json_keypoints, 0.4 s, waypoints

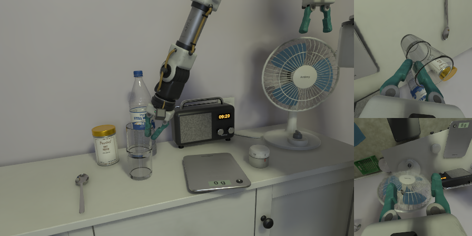R 337 48 415, 0 0 -100, 0 100 0, 72. L 405 547 140, 19 37 -91, 47 78 41, 4. Camera -238 641 360, 93 -25 -26, -28 -96 -5
{"right": {"points": [337.5, 48.1, 534.8, 337.3, 1.8, 414.9, 337.4, 93.8, 414.7]}, "left": {"points": [382.5, 502.5, 249.2, 410.4, 556.1, 144.9, 399.3, 537.7, 135.1]}}

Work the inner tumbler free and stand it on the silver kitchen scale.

{"right": {"points": [337.2, 47.6, 535.1, 337.1, 1.4, 415.1, 337.2, 93.4, 415.0]}, "left": {"points": [372.3, 507.4, 249.7, 411.6, 553.7, 145.8, 403.2, 537.7, 137.3]}}
